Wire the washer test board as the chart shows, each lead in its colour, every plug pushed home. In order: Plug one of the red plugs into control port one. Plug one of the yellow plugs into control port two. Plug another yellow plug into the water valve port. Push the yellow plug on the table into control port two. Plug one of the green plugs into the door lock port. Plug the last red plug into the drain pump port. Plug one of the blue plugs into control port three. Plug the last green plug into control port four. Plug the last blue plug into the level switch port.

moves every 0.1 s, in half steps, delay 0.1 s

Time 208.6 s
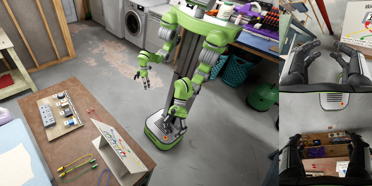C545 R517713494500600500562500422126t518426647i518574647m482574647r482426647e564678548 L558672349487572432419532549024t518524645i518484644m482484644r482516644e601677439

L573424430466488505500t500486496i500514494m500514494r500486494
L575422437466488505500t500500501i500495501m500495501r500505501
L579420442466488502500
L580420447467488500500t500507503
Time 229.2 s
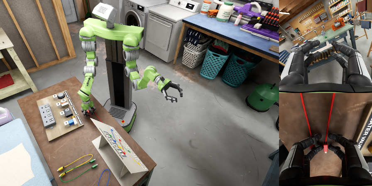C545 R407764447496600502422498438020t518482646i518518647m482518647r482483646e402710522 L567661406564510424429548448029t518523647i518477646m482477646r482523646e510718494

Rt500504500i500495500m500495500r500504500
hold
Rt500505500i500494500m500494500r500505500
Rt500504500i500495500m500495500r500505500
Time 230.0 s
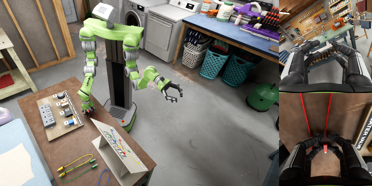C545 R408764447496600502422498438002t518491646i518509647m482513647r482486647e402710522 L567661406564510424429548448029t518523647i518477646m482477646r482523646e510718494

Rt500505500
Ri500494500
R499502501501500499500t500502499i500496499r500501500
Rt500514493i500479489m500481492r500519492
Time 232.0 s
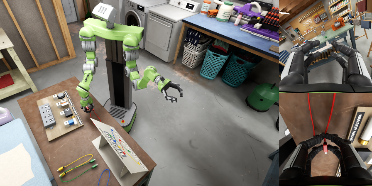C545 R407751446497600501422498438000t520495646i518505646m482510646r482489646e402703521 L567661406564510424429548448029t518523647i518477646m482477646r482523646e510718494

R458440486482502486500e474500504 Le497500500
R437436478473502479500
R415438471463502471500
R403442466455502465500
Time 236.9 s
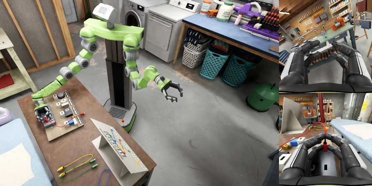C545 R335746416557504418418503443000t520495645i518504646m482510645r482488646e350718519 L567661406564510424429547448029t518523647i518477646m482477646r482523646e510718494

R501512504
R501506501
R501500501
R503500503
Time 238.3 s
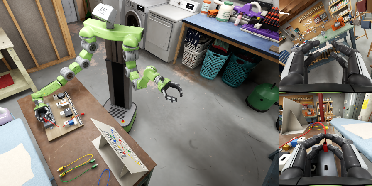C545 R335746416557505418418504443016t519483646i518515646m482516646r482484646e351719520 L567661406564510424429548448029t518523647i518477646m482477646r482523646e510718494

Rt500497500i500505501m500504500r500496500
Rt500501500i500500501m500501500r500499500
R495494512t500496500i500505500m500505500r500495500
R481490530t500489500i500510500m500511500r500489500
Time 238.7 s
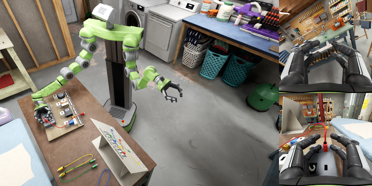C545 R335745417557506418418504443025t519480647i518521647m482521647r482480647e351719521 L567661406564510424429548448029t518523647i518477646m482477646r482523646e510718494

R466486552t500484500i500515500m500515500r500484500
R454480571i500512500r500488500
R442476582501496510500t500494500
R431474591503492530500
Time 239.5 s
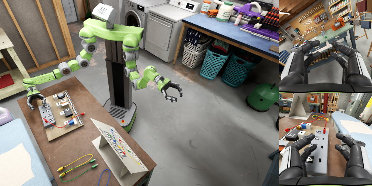C545 R310738447558531424427479435056t519464647i518536647m482535647r482465647e339711534 L566661406564510424429548448029t518523647i518477646m482477646r482523646e510718494

R433482563522480561500t500512500i500488500m500488500r500512500
R436482560525482558500t500508498i500488497m500488497r500512497
R436482560528482558500t500501500i500498500m500499500r500502500
R437484559532482557500t500504499i500494499m500495499r500506499
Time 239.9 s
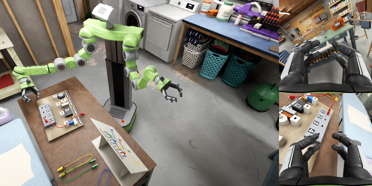C545 R295736460546565439450462422030t519477646i518522646m482522645r482478646e334702534 L566661406564510424429548448029t518523647i518477646m482477646r482523646e510718494

R433486560535482554500t500514496i500482494m500483494r500518494
R430486563538484552500t500502500i500497500m500497500r500503500
R424486565541486549500t500497502i500505502m500504502r500495502
R417486569544488546500t500492503
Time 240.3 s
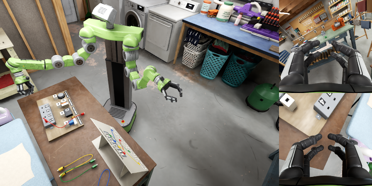C545 R279734474521591464474470408014t519483644i518513644m482514643r482487644e331695532 L566661406564510424429548448029t518523647i518477646m482477646r482523646e510718494

R418486570543492539500
R426486564537496529500r500497500
R439486552527498521500i500501500
R455490540518498514500
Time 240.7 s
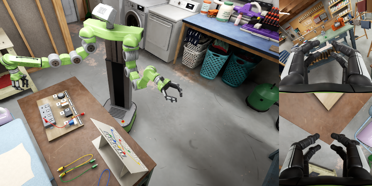C545 R261732489499600492484492402029t519477647i518523647m482522647r482478647e327689530 L566661406564510424429548448029t518523647i518477646m482477646r482523646e510718494

R473492524511498509500
R491496511
hold
R503498500
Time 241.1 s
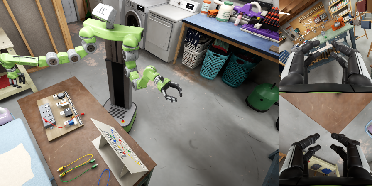C545 R256732493494600498485497401030t519477647i518523647m482522647r482477647e326688530 L566661406564510424429548448029t518523647i518477646m482477646r482523646e510718494

hold
hold
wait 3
R504498502
hold
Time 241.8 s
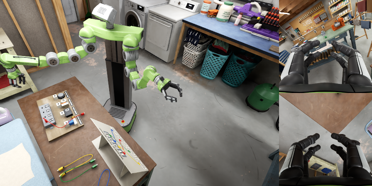C545 R255731493494600498485497401030t519477647i518523647m482522647r482477647e326688529 L566661406564510424429548448029t518523647i518477646m482477646r482523646e510718494

hold
hold
B501502504
B503507515
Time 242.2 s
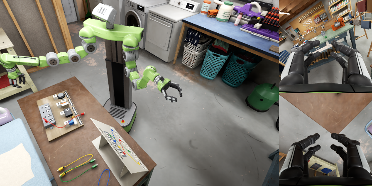C545 R256732492494600498486497401030t519477647i518523647m482522647r482477647e326688529 L567661407564510424430548447029t518523647i518477646m482477646r482523646e511718494

B506513531
B509519547
B510525558
B511529565
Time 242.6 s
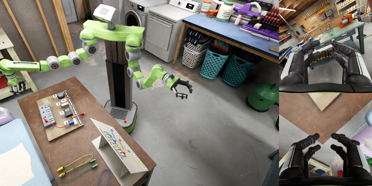C545 R274732462494600497499497400030t519477647i518523647m482522647r482477647e340688508 L594661417573510433437548439029t518523647i518477646m482477646r482523646e527718497

B512529568
B512527565
B510525558
B508520547
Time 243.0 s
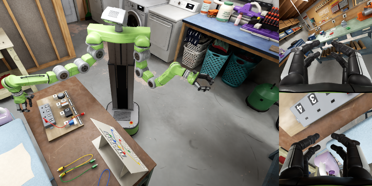C545 R310731422494600496518498402030t519477647i518523647m482522647r482477647e364688480 L632661440585510448450548428029t518523647i518477646m482477646r482523646e550718506

B506514533
B503507517
B503501510
B509498518
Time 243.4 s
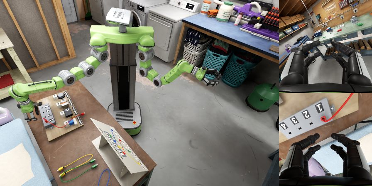C545 R324731410494600496525497403030t519477647i518523647m482523647r482477647e374688471 L644662450588510454455547424029t518523647i518477646m482477646r482523646e557718510

B517498534
B524498549
B529498560
B532498566
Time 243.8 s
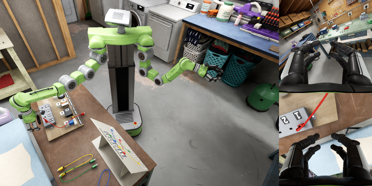C545 R345732381496600495538497408030t519477647i518523647m482523647r482477647e387688448 L656661465594510467466548419029t518523647i518477646m482477646r482523646e563718512

B532498567
B530498564
B526499557
B521499545
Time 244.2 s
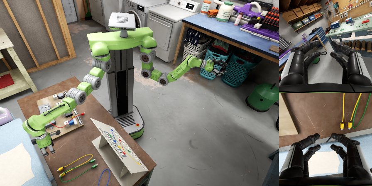C545 R382732347496600495555497416030t519477647i518523647m482523647r482477647e410688421 L672661489598510485482548414029t518523647i518477646m482477646r482523646e571718518

B514499530
B506499513
hold
hold
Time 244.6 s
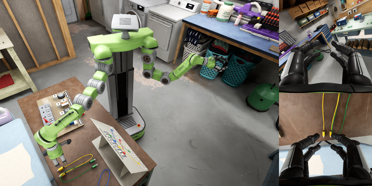C545 R394732339496600494559498420030t519477647i518523647m482523647r482477647e418688414 L676661496599510491487548413029t518523647i518477646m482477646r482523646e573718520

hold
hold
hold
hold
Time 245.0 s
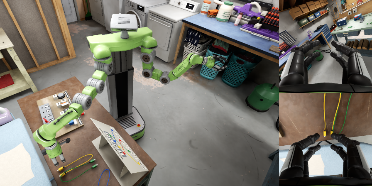C545 R394732339497600494559497420030t519477647i518523647m482523647r482477647e418688414 L675661496599510491487548413029t518523647i518477646m482477646r482523646e573718519

hold
hold
hold
hold
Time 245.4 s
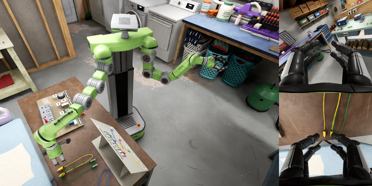C545 R394731339497600494559497420030t519477647i518523647m482523647r482477647e418688414 L675661497599510491487548413029t518523647i518477646m482477646r482523646e573718519

R502508502e502508498 L502510502e500510498
R502522502e502524498 L502526502e500524498
R502534502e502536498 L500536502e500536498
R500534502e500536498 L500536502e502538498
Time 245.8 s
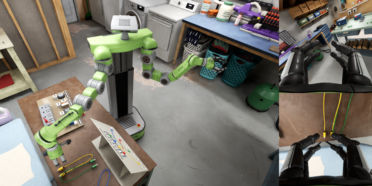C545 R394736339497600494559497420030t519477647i518523647m482523647r482477647e418693414 L676666496599510491487548413029t518523647i518477646m482477646r482523646e573723519

R500526504e500528500 L500528502e502530498
R500512504 L500514504
hold
hold
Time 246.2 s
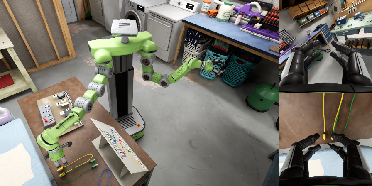C545 R394740339497600494559497420030t519477647i518523647m482523647r482477647e418697414 L675670496599510491487548413029t518523647i518477646m482477646r482523646e573727519

hold
hold
E497500
E481496
E453490
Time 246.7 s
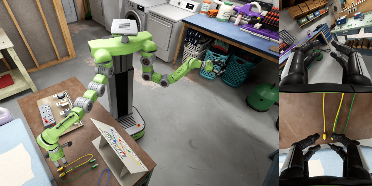C545 R394740339497600494559497420030t519477647i518523647m482523647r482477647e418697414 L675670496599510491487548413029t518523647i518477646m482477646r482523646e573727519

E425484
E411481
E420483
E447489
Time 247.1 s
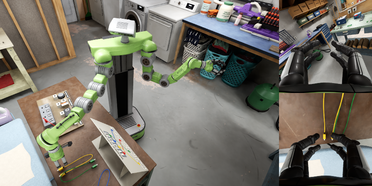C545 R394740339497600494559497420030t519477647i518523647m482523647r482477647e418697414 L675670496599510491487548413029t518523647i518477646m482477646r482523646e573727519

hold
hold
hold
hold
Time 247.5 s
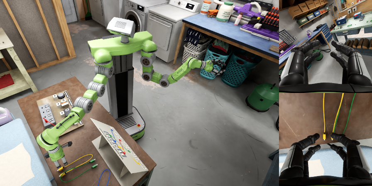C545 R394740339497600494559497420030t519477647i518523647m482523647r482477647e418697414 L675670496599510491487548413029t518523647i518477646m482477646r482523646e573727519

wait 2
R498510505
R494524507
R492536506500502500500
R492542506
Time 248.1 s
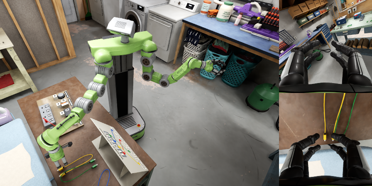C545 R393745340497600494559497419030t519477647i518523647m482523647r482477647e417700415 L675670496599510491487548413029t518523647i518477646m482477646r482523646e573727519

R493538505
R497526503
R499510503
hold
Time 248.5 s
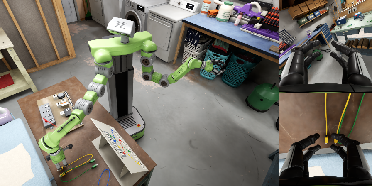C545 R392751340497600495559498419030t519477647i518523647m482523647r482477647e417703416 L675670496599510491487548413029t518523647i518477646m482477646r482523646e573727519

hold
hold
R501508502500502500500t500503500i500497500m500497500r500503500
R501518497501502502500t500504499i500495499m500495499r500505499
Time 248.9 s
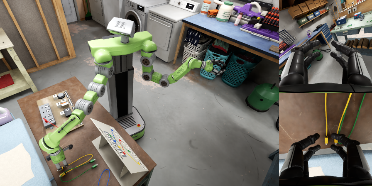C545 R392752340497600494558497419029t519478647i518523647m482522647r482477646e417703416 L675670496599510491487548413029t518523647i518477646m482477646r482523646e573727519

R500528496502502504500t500513495i500481493m500481493r500518493
R500532496502502504500t500501500i500498500m500499500r500501500
R500536500t500508497i500488496m500488496r500511496
R500532500499500503500t500495503i500508504m500508504r500493504
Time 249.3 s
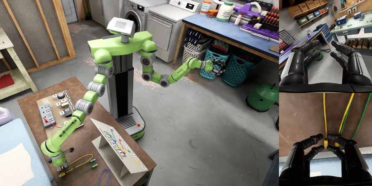C545 R391761338494600496557500418009t519486644i518511644m482511644r482488644e418704414 L675670496599510491487548413029t518523647i518477646m482477646r482523646e573727519

R498526501i500506502m500506502
R499518503
R499508503
hold
